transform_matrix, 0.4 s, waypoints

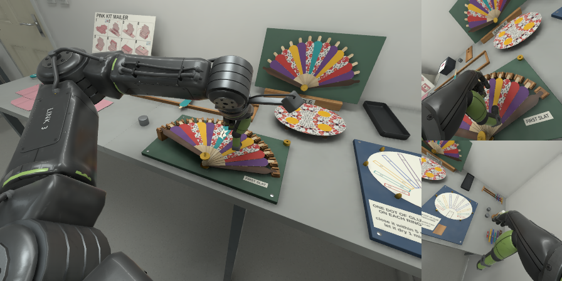R 440 -386 1162, 0 0 -100, 100 0 0, 96, tips 15 -12 123, 21 106 124, 4 106 125, -13 107 122, -28 104 102. L 447 206 935, 1 0 -100, -96 -29 -1, 28, tips 16 -16 108, 16 -75 108, 6 -44 75, -10 -40 66, -22 -39 60. Base. Head 35 40. Camera 91 48 1251, 63 45 -64, 58 -82 0
right matrix: 0.000 1.000 -0.003 0.440 1.000 0.000 0.004 -0.386 0.004 -0.003 -1.000 1.162; gripper: 0.096; thumb: 0.015 -0.012 0.123; index: 0.021 0.106 0.124; middle: 0.004 0.106 0.125; ring: -0.013 0.107 0.122; little: -0.028 0.104 0.102
left matrix: 0.294 -0.956 0.006 0.447 -0.956 -0.294 0.000 0.206 0.002 -0.005 -1.000 0.935; gripper: 0.028; thumb: 0.016 -0.016 0.108; index: 0.016 -0.075 0.108; middle: 0.006 -0.044 0.075; ring: -0.010 -0.040 0.066; little: -0.022 -0.039 0.060
base: 0.000 0.000 0.000
head: 0.616 0.693

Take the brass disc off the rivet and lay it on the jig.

right matrix: 0.000 1.000 -0.002 0.440 1.000 0.000 0.001 -0.386 0.001 -0.002 -1.000 1.162
left matrix: -0.053 -0.999 0.000 0.377 -0.999 0.053 0.004 0.256 -0.003 0.001 -1.000 0.929; gripper: 0.022; thumb: 0.016 -0.021 0.106; index: 0.017 -0.071 0.107; middle: 0.006 -0.044 0.073; ring: -0.010 -0.040 0.065
